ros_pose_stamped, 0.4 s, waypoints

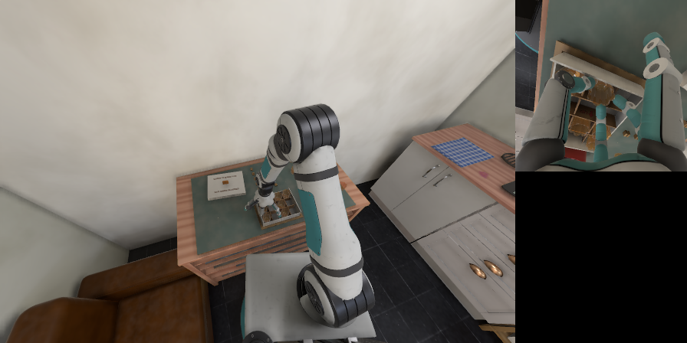R 457 138 66, 0 1 -100, 97 -24 0, 40, tips 0 -28 146, 92 -29 145, 17 23 146, -16 22 145, -90 -29 145. Base. Camera 19 186 899, 64 -2 -77, -3 -100 0
pose: {position: {x: 0.4572, y: 0.1383, z: 0.0660}, orientation: {x: -0.788, y: -0.616, z: 0.000, w: 0.003}}
gripper: {position: 0.0404}
thumb: {thumb_x: 0.0000, thumb_y: -0.0285, thumb_z: 0.1461}
index: {index_x: 0.0916, index_y: -0.0295, index_z: 0.1445}
middle: {middle_x: 0.0168, middle_y: 0.0230, middle_z: 0.1460}
ring: {ring_x: -0.0164, ring_y: 0.0224, ring_z: 0.1455}
little: {little_x: -0.0895, little_y: -0.0290, little_z: 0.1451}
base: {forward: 0.0000, left: 0.0000, turn_left: 0.000}

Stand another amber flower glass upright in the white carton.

pose: {position: {x: 0.4908, y: 0.1451, z: 0.0988}, orientation: {x: -0.789, y: -0.614, z: -0.001, w: 0.003}}
gripper: {position: 0.0657}
thumb: {thumb_x: 0.0000, thumb_y: -0.0412, thumb_z: 0.1461}
index: {index_x: 0.1077, index_y: -0.0347, index_z: 0.1342}
middle: {middle_x: 0.0242, middle_y: 0.0324, middle_z: 0.1460}
ring: {ring_x: -0.0240, ring_y: 0.0330, ring_z: 0.1458}
little: {little_x: -0.1080, little_y: -0.0351, little_z: 0.1328}
base: {forward: -0.0001, left: 0.0000, turn_left: 0.000}
